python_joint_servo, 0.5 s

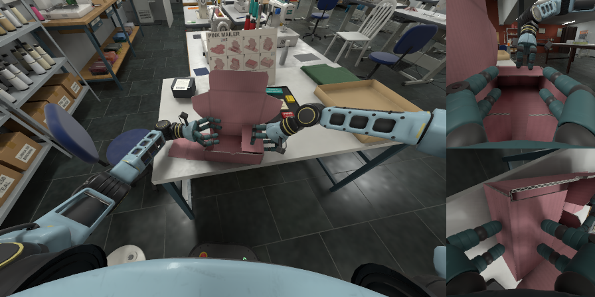R joints 103 48 -121 100 118 -39 -51, 511 -113 865, 15 54 -83, 3 83 55, 46, tips 19 -30 114, 19 33 116, -19 30 114, -19 -30 114. L joints 39 23 -36 57 135 -80 -8, 531 51 905, -6 -99 9, -100 6 0, 60, tips 18 38 131, 19 -38 131, -19 -38 131, -19 38 131. Torso joints 641. Base. Head 3 53. Camera 125 3 1333, 60 3 -80, 6 -100 0
right.servo_j([1.791, 0.845, -2.104, 1.747, 2.062, -0.677, -0.897])
right.gripper.move(0.046)
right.move_thumb(0.019, -0.030, 0.114)
right.move_index(0.019, 0.033, 0.116)
right.move_middle(-0.019, 0.030, 0.114)
right.move_ring(-0.019, -0.030, 0.114)
left.servo_j([0.675, 0.400, -0.632, 0.997, 2.357, -1.394, -0.134])
left.gripper.move(0.060)
left.move_thumb(0.018, 0.038, 0.131)
left.move_index(0.019, -0.038, 0.131)
left.move_middle(-0.019, -0.038, 0.131)
left.move_ring(-0.019, 0.038, 0.131)
torso.move(0.641)
base.move(0.000, 0.000, 0.000)
head.move(0.056, 0.924)

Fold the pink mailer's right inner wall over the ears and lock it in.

right.servo_j([1.783, 0.780, -2.098, 1.683, 2.076, -0.757, -0.911])
right.move_index(0.019, 0.034, 0.115)
right.move_middle(-0.019, 0.031, 0.114)
right.move_ring(-0.019, -0.031, 0.114)
left.servo_j([0.677, 0.386, -0.630, 0.961, 2.362, -1.414, -0.158])
left.gripper.move(0.061)
left.move_middle(-0.019, -0.039, 0.131)
head.move(0.057, 0.921)
